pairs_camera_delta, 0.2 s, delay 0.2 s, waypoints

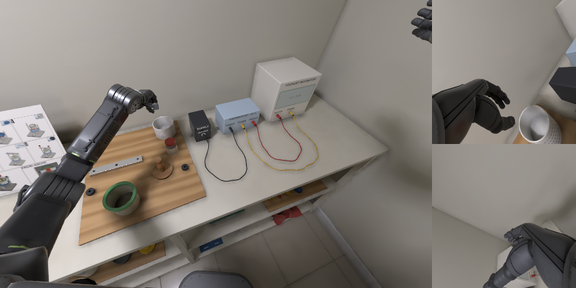R 335 -246 280, -24 -73 64, 92 4 40, 81, tips 13 -10 103, 18 89 104, 3 90 105, -11 90 102, -24 88 86. L -259 -150 697, -1 40 92, 1 92 -40, 22, tips 13 -22 104, 20 -57 105, 5 -57 105, -8 -33 55, -18 -33 50. Base. Camera 1494, 0 -66 -75

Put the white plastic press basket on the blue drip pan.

R: position x=+1 y=+0 z=+1 | L: position x=-2 y=+14 z=+17 rotation rx=+0.2 ry=+0.3 rz=-0.1 grip=-1 thumb thumb_x=+0 thumb_y=+0 thumb_z=+0 index index_x=+0 index_y=+1 index_z=+0 middle middle_x=+0 middle_y=+0 middle_z=+0 ring ring_x=+0 ring_y=+0 ring_z=-1 little little_x=+0 little_y=+0 little_z=+0 | base forward=+0 left=+0 turn_left=+0.0
